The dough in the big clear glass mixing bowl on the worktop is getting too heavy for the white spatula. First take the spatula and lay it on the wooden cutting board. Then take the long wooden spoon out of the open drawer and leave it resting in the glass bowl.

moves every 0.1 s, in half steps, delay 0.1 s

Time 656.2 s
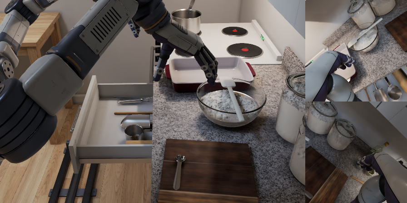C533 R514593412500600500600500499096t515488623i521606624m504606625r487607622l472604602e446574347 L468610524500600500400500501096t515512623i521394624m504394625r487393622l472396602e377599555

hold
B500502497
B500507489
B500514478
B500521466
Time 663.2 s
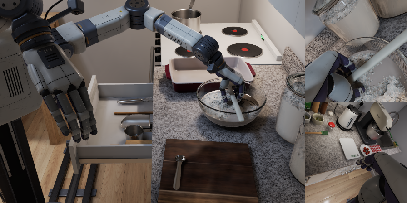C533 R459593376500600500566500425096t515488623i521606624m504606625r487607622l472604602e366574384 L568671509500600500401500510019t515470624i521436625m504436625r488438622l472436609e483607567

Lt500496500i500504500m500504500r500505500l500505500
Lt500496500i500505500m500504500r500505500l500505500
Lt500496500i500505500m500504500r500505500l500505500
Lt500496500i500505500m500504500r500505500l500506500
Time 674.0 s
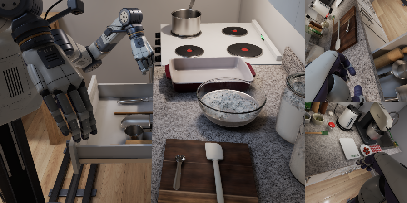C533 R459593376500600500566500425096t515488623i521606624m504606625r487607622l472604602e366574384 L486659544518598504479500598012t517472607i517434608m506457574r490460566l479461559e424666590

L470568593502526492500e408510494
L477586581502522492500e414508491
L483598565500518492500e427516481
L488610552500514492500e443532468
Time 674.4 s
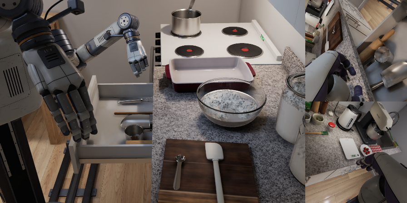C533 R459593376500600500566500425096t515488623i521606624m504606625r487607622l472604602e366574384 L481673561524597501496500600012t517472607i517434608m506457574r490460566l479461559e407668589

L495614536502508492500
L499618524502504494500
L501618514500502494500
L504616510
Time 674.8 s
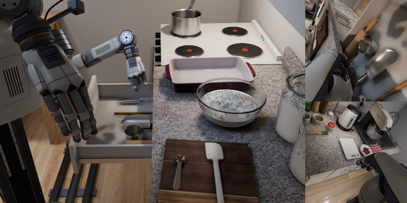C533 R459593376500600500566500425096t515488623i521606624m504606625r487607622l472604602e366574384 L480695568528596499501500600012t517472607i517434608m506457574r490460566l479461559e397675582

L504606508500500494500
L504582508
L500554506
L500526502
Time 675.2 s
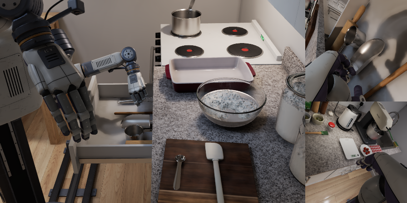C533 R459593376500600500566500425096t515488623i521606624m504606625r487607622l472604602e366574384 L481714569531595499501501600012t517472607i517434608m506457574r490460566l479461559e393680576

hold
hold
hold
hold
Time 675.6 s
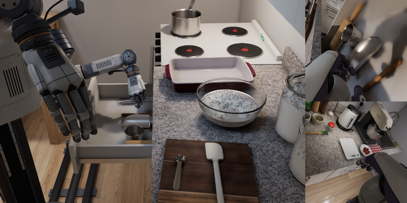C533 R459593376500600500566500425096t515488623i521606624m504606625r487607622l472604602e366574384 L481716569531595499501500600012t517472607i517434608m506457574r490460566l479461559e393681575

hold
L516514499500500494500
L532530497499502486500
L546546496497504482500
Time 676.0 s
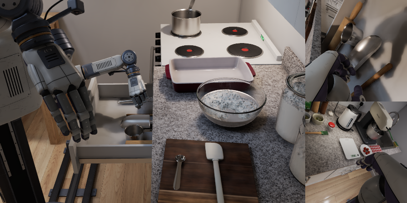C533 R459593376500600500566500425096t515488623i521606624m504606625r487607622l472604602e366574384 L482717569533594499501500600012t517472607i517434608m506457574r490460566l479461559e393681575

L548550496497504482500
L536550497497502486500
L520542499
L506526500
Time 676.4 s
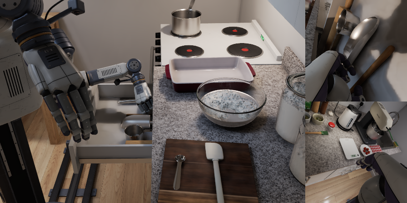C533 R460593376500600500566500425096t515488623i521606624m504606625r487607622l472604602e366574384 L491726569543590496504503600012t517472607i517434608m506457574r490460566l479461559e398685571

L502510500500500498500
hold
hold
hold
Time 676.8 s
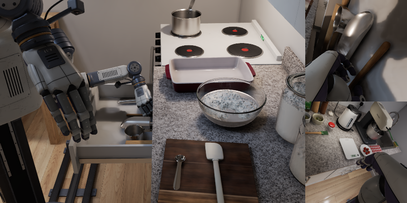C533 R459593376500600500566500425096t515488623i521606624m504606625r487607622l472604602e366574384 L491729569544590496504503600012t517472607i517434608m506457574r490460566l479461559e399686570

L500502498
L498506498i500501500
L498510498
L500512500
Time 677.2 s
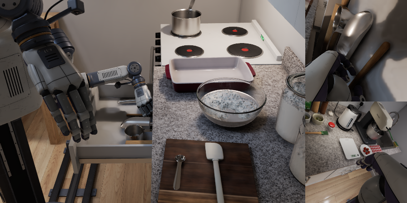C533 R459593376500600500566500425096t515488623i521606624m504606625r487607622l472604602e366574384 L491729568544590496504503600012t517473607i517434608m506457574r490460566l479461559e399686570

L500512500
L500512500
L500500500
Lt501500500i500499500
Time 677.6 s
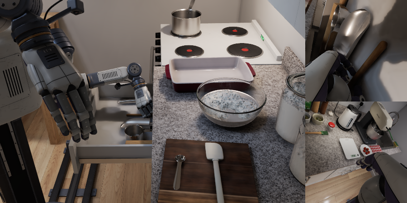C533 R459593376500600500566500425096t515488623i521606624m504606625r487607622l472604602e366574384 L491731568544590496504503600012t517472606i517435607m506457574r490460566l479461559e399687569

hold
hold
hold
hold
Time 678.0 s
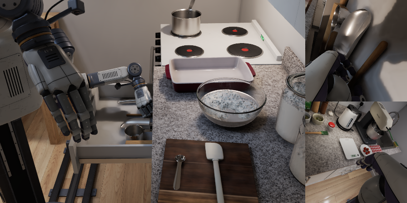C533 R459593376500600500566500425096t515488623i521606624m504606625r487607622l472604602e366574384 L491730568544590496504503600012t518472606i517434608m506457574r490460566l479461559e399687569

hold
L500502500
hold
L500504500
